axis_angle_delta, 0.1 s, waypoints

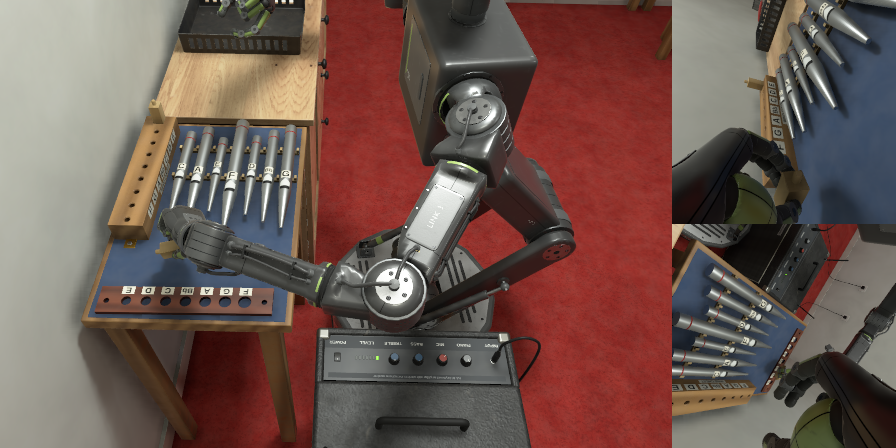R 456 -160 1109, 82 28 -51, -53 71 -47, 35, tips 15 22 124, 24 72 125, 6 72 125, -10 40 66, -21 39 59. L 585 227 877, 54 -8 -84, -3 99 -12, 18, tips 15 -32 123, 24 -65 125, 6 -65 124, -10 -41 58, -21 -41 53. Base. Camera 356 858 1717, -8 -61 -79, -99 11 1

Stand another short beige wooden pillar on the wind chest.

right position: 0.0 -0.1 0.0; rotation: -0.33 -0.76 0.56 0.5; gripper: 3.5; thumb: 0.0 0.0 0.0; index: 0.0 0.0 0.0; middle: 0.0 0.0 0.0; ring: 0.0 0.0 0.0; little: 0.0 0.0 0.0
left position: 1.0 -1.2 2.0; rotation: -0.51 0.64 0.58 17.2; gripper: 0.3; thumb: 0.2 -2.2 -0.9; index: -0.2 1.2 -0.4; middle: -0.1 1.3 -0.6; ring: -0.1 -0.1 -0.1; little: 0.0 -0.1 -0.2
base: 0.0 0.0 0.0
